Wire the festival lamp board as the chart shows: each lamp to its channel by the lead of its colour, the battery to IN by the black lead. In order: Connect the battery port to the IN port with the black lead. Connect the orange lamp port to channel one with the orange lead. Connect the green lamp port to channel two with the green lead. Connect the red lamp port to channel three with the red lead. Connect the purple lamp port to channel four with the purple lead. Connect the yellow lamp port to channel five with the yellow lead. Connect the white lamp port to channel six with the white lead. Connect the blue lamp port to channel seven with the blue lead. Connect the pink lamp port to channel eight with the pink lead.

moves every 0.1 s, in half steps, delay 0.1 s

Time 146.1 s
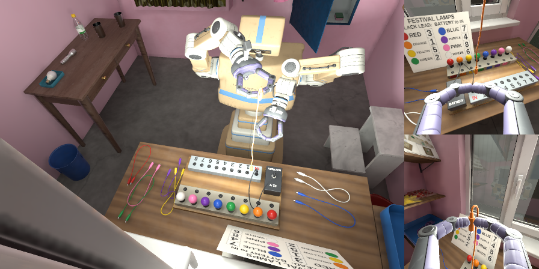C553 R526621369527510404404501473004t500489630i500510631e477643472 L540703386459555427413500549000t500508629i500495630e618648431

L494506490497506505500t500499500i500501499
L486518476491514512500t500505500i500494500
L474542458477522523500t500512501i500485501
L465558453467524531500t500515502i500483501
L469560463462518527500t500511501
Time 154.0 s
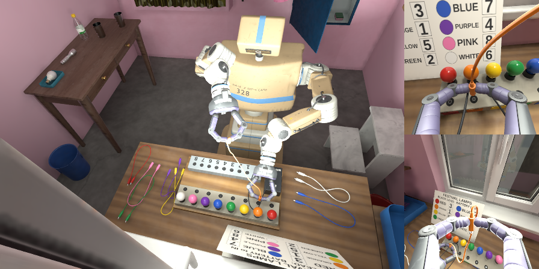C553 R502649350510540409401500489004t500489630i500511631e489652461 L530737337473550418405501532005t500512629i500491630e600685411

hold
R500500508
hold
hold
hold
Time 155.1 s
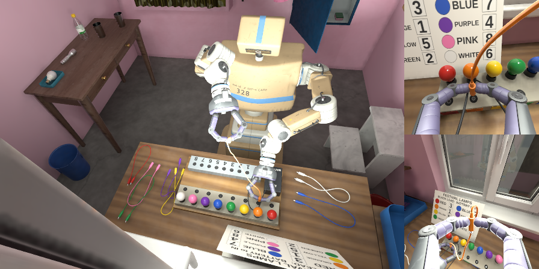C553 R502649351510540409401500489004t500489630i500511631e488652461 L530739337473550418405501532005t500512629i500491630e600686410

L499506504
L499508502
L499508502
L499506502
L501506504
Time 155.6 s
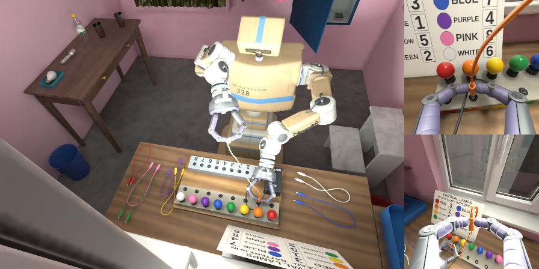C553 R502649351510540409401500489004t500489630i500511631e488652461 L530741337473550418405501532005t500512629i500491630e600687410

L501508502
L501508502
L499508502
L499508504
L501510504
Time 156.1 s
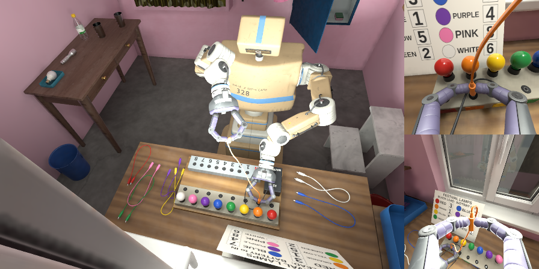C553 R502649351510540409401500489004t500489630i500511631e488652461 L530744337473550418405501532005t500512629i500491629e600689410

L501512504
L501514502
L499516502
L501520502
L501522504
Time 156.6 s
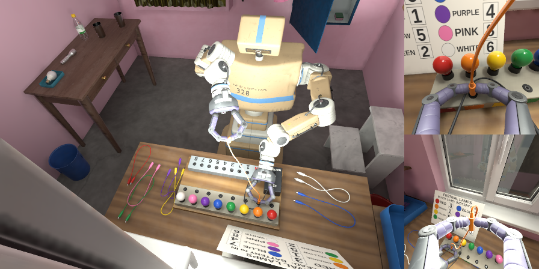C553 R502649351510540409401500489004t500489630i500511631e488652461 L530745337473549417405501532005t500512628i500491629e599690410

L501522502
L501522502
L501498502500500500500
R499500502
L501498502500500500500
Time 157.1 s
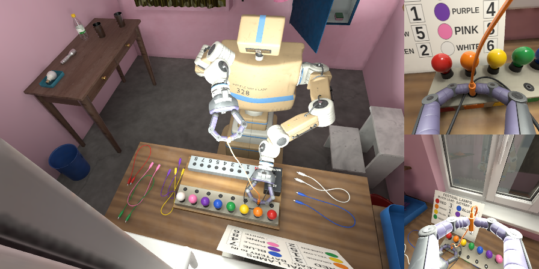C553 R502650351510540409401500489004t500489630i500511631e488652461 L530746337473550418405500532005t500512628i500491629e600690410

hold
hold
hold
L501504502
L501506502
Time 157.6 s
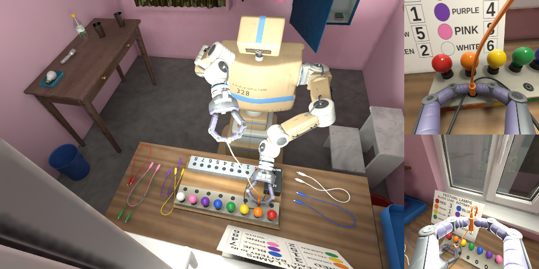C553 R502649351510540409401500489004t500489630i500511631e488652461 L530746337473549417405500532005t500512628i500491629e600690410

hold
hold
L499498502500500500500
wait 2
L501498502
L501496502
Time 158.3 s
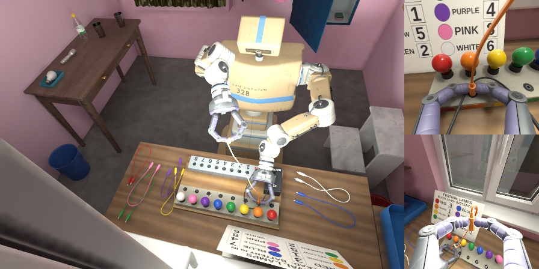C553 R502649351510540409401500489004t500489630i500511631e488652461 L530746337473549417405500531005t500512628i500491629e600690410

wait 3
Li500527479
Lt500485491i500524483
Lt500495497i500510493
Lt500506502i500493500
L499498502t500509502i500488501
Lt500510502i500487501
Lt500506500
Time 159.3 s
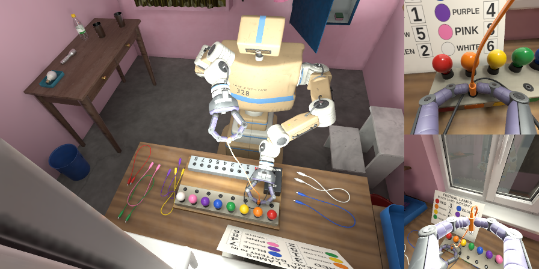C553 R502649351510540409401500489004t500489630i500511631e488652461 L530746337473549417405500531018t500519630i500484630e600690410

Lt500502500i500497501
Lt500499499
L501498504t500499500i500501500
L501502504501500498500
L503492505
L502472507
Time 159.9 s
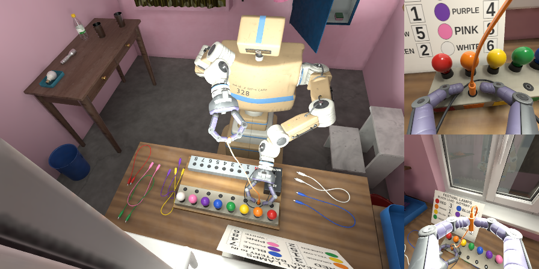C553 R502649351510540409401500489004t500489630i500511631e488652461 L530747337473550417405501531026t500522630i500479631e599690410

L504446509
L503428511
L505420514
L506418518502500501500
L510426534
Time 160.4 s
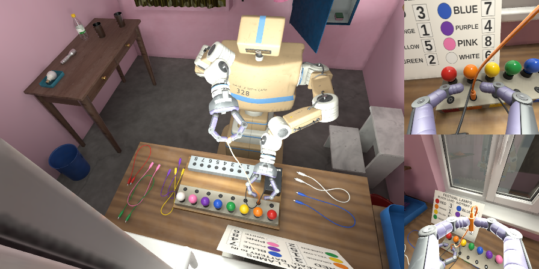C553 R502649351510540409401500489004t500489630i500511631e488652461 L531734339473550417405501532026t500522630i500479631e601683411

L517438552
L518458557
L515472545
L509486529
hold
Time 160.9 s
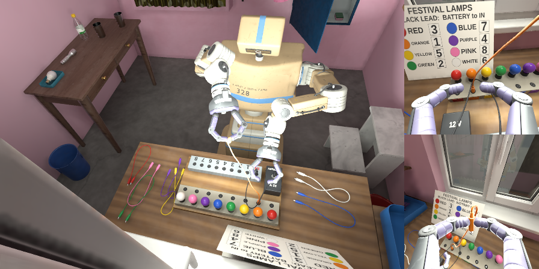C553 R502649351510540409401500489004t500489630i500511631e488652461 L534720350472550418405500532026t500522630i500479631e606674413

L500498506
hold
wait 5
L499498504
hold
hold
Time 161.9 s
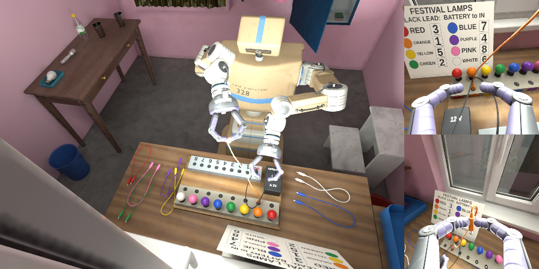C553 R502649351510540409401500489004t500489630i500511631e488652461 L535720351473550418405500532026t500522630i500479631e606673414

L501496502t500499500i500501500
L516492502t500495500i500505500
L536488504t500499499i500503499
L571480505500498500500t500493496i500512494
R503502505 L602472507502496501500t500499499i500504498
R512512507500498500500 L625466506502496499500t500492496i500512494
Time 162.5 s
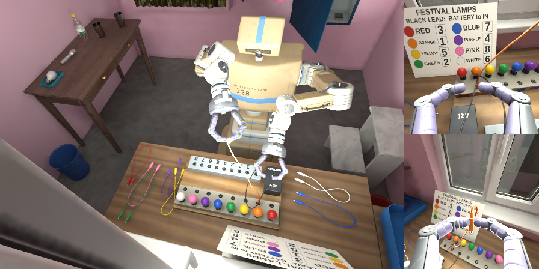C553 R502649351510540409401500489004t500489630i500511631e488652461 L545717352473550418405500531014t500517628i500486628e618671414

R527526507500496500500 L633464507504496499500t500500501i500501501
R549548509500492500500e457498499 L637462508504496499500t500501502i500495503
R574568511500488500500 L639462506504496499500i500492505
R591582514500486500500 L639464506502496499500t500502502
R598588514500484500500 L633464507502496499500
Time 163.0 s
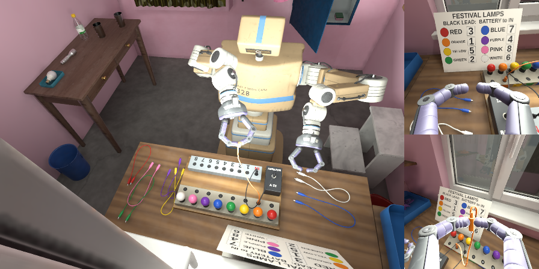C553 R513659352514540410401499484004t500489630i500511631e480651462 L575710353476552418404500528014t500516629i500486629e644671419

R602594513500484500500 L627466505502496499500e591520555
R598592512501484498500 L610470507504496499500e571516552
R598594512501484498500 L581476505
R594596513500484500500e529552462 L550484505
R577604512500488500500 L522490502501498498500
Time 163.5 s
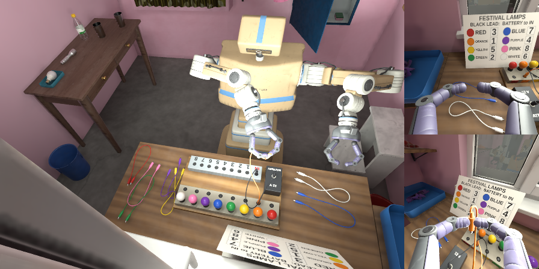C553 R541685354527540413405500470004t500489630i500511631e483661454 L606702353478554419403500526017t500517630i500484631e668676433

R557612511500492500500
R523616514498496499500
R496616522496502499500
R459600537492510498500
R433578550488516497500
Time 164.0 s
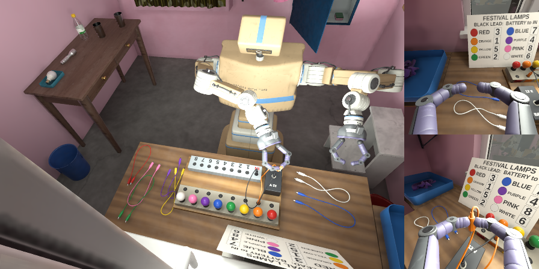C553 R550714358530539413406499467004t500489630i500510631e480673447 L608702353479554419403500525017t500517630i500484631e668676434

R407560562485522496500t500510494i500484490
R397550568483526495500t500512492i500481487
R410544559480526497500t500514491i500478485
R427548547478522496500t500515489i500476482
R455550527478514496500t500517488i500474480
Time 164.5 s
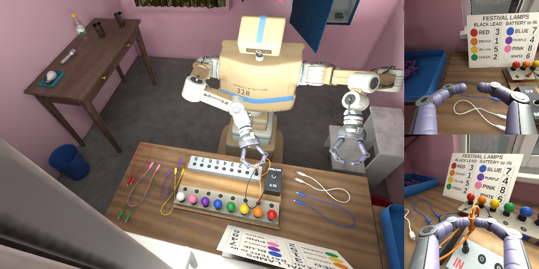C553 R529728371515526405401499484004t500490630i500510631e469679446 L608702353479554419403500525017t500517630i500484631e668676434

R477550515480506499500t500518486i500472477
R492538508485504500500t500517488i500473480
R495522505490502499500t500513491i500478485
Rt500510493i500483489
R498500501t500509495i500485491
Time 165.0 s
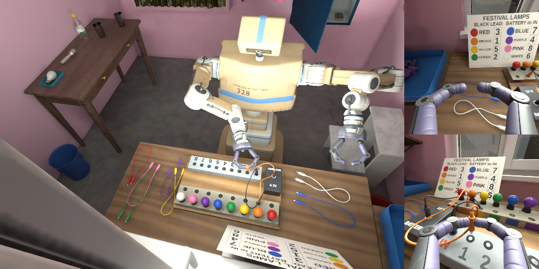C553 R523739375510512401400499490004t500490630i500510631e472687443 L608702353479554419403500525017t500517630i500484631e668676434

R499498502
hold
hold
hold
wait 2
R498494501 L497496503
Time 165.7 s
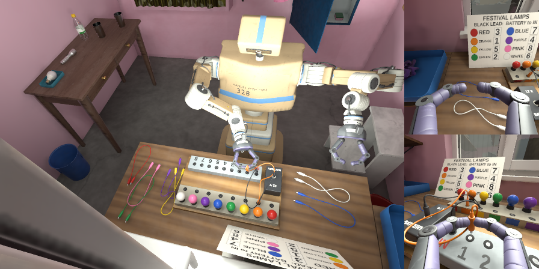C553 R523739375510511401400499490004t500489630i500510631e473686443 L608702353479554419403500525017t500517630i500484631e668676434

hold
hold
hold
R499500502
R499504502
R502506501
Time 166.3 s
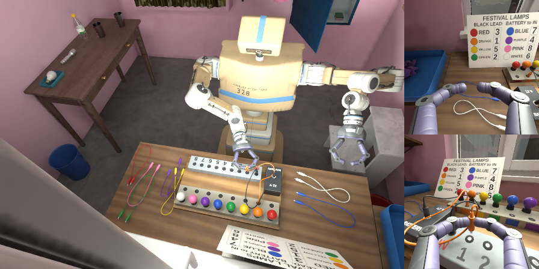C553 R523739375510511401400499490004t500489630i500510631e473686443 L608702353479554419403500525017t500517630i500484631e668676434

R502508501
R501508502
R499508504
R499508504
R499508504
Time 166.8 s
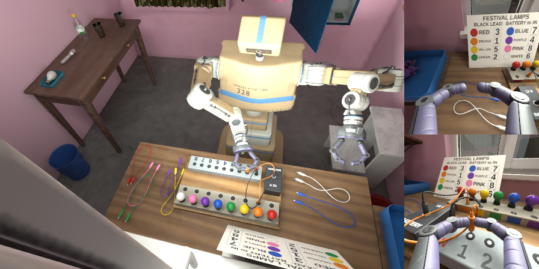C553 R523742374510511401400499490004t500489630i500510631e476687443 L608702353479554419403500525017t500517630i500484631e668676434

R499510502
R499508502
R499510504t500510493i500484489
R499512504t500512492i500481487
R499516504500500500500t500514491i500479485
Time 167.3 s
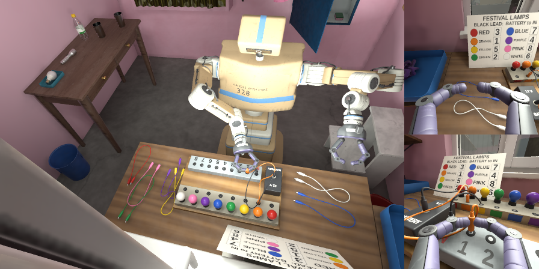C553 R523744374510511401400500490004t500489630i500510631e477687443 L608702353479554419403500525017t500517630i500484631e668676434

R497518503t500515489i500476482
R497520503t500517488i500474480
R499520502t500518486i500472477
R499498502500500500500
Ri500472478
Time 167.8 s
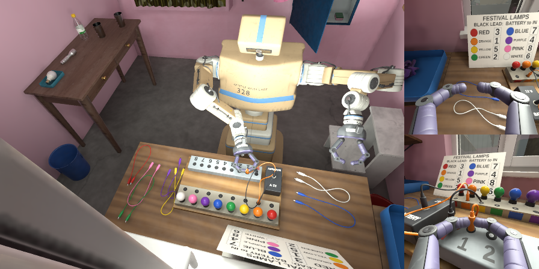C553 R523745374509510401400500490004t500490630i500510631e479688442 L608702354479554419403500525017t500517630i500484631e668676433

hold
hold
hold
hold
R497498503502500501500
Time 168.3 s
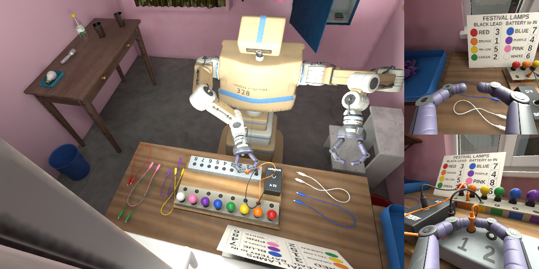C553 R523745374510510401400500490004t500490629i500510631e478688442 L608702353479554419403500525017t500517630i500484631e668676434

R497502503
R497506503
hold
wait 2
R499498502500500500500
hold
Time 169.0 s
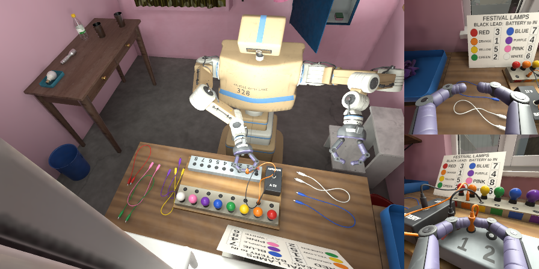C553 R523745374509511401400500491004t500490630i500510631e478688442 L608702353479554419403500525017t500517630i500484631e668676433

hold
hold
R499496504
hold
hold
hold
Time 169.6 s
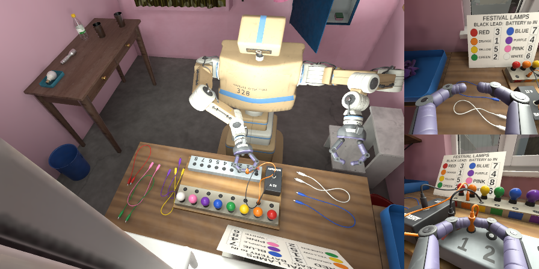C553 R523745374509511401400500491004t500490630i500510631e478688442 L608702353479554419403500525017t500517630i500484631e668676434

Rt500513491i500479485
Rt500504498i500493497
Rt500499500i500501500
R499498502t500497500i500503500
Rt500495500i500505500
Rt500494500i500506499
Rt500495500
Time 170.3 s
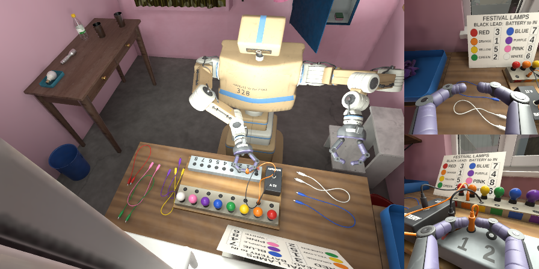C553 R523745374509511401400500491012t500485630i500514631e478688442 L608702353479554419403500525017t500517630i500484631e668676434

Rt500498500i500502500
hold
Rt500501500i500499500
Ri500499500
R498500508504500501500
R498500516512500501500
R497494534524500502500
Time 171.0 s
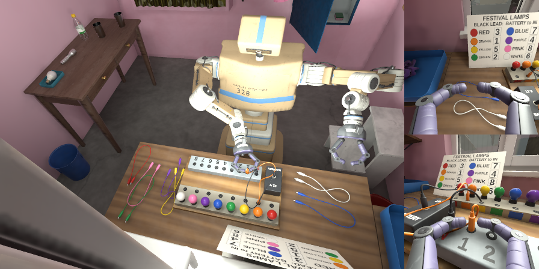C553 R523746375509513401400500490017t500483630i500517631e475689442 L608702353479554419403500525017t500517630i500484631e668676434

R498484547532500504500e425566501
R494478544528498503500e451570504
R502472538522498502500e501526498
R514474533518496501500e547412502
R499472529518502503500e567332520
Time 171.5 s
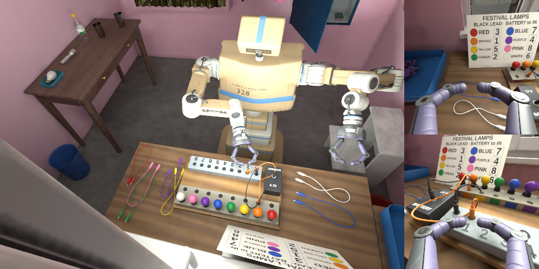C553 R523743383511534406401500489017t500483630i500517630e465700443 L608702353479555419403500525017t500517630i500484631e668676434

R481480526519506505500e544360530
R480460528522506504500e511398536
R488430530526504503500e490394553
R489402524524506502500e486388567
R487392511516508502500e481412563
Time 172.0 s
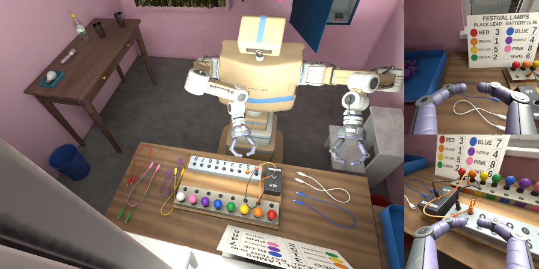C553 R521732391508551414400500491017t500483630i500517630e473661454 L608702353479554419403500525017t500517630i500484631e668676434

R482408497508510500500
R480436490502510501500
R483464493498508499500
R492484498
hold
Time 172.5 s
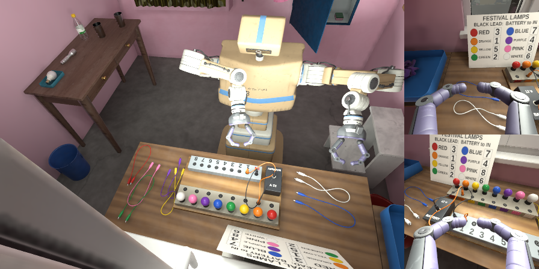C553 R517716390501555417400500498017t500483630i500517630e470653461 L608702353479554419403500525017t500517630i500484631e668676434

hold
hold
B501498501
B505491506
B511480514
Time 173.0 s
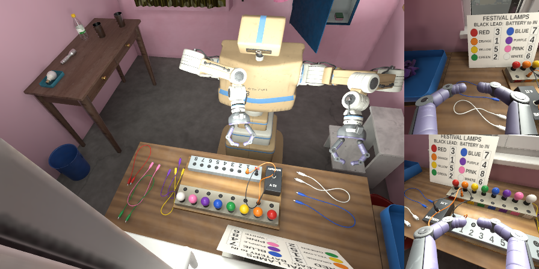C553 R517715389502555416400500498017t500483630i500517630e469653460 L608702353479554419403500524017t500517630i500484631e666676434

B518469522
B525458529
B529451534
B532446538
R499496504 B534443539
